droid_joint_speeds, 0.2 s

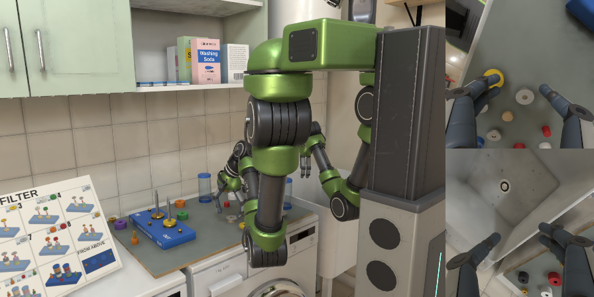R joints 19 13 125 -18 -86 -165, 535 -423 126, 18 -15 -97, -73 64 -24, 62, tips 0 -40 146, 12 39 147, -12 39 147. L joints -31 11 121 -34 -104 -140, 480 50 73, 0 0 -100, 90 44 0, 64, tips 0 41 146, 12 -40 147, -12 -40 147. Torso joints 566. Base. Camera -416 737 546, 79 -58 -21, -60 -80 -3

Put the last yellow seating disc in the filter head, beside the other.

[0.00, 0.00, -0.01, 0.00, 0.00, 0.00, 0.50, 0.000, 0.000, 0.000, 0.000, 0.000, 0.000, 0.000, 0.000, 0.000, -0.31, -0.13, 0.08, -0.16, -0.10, 0.21, 0.49, 0.000, 0.000, 0.000, 0.000, 0.000, 0.000, 0.000, 0.000, 0.000, 0.000, 0.000, 0.000, 0.00]
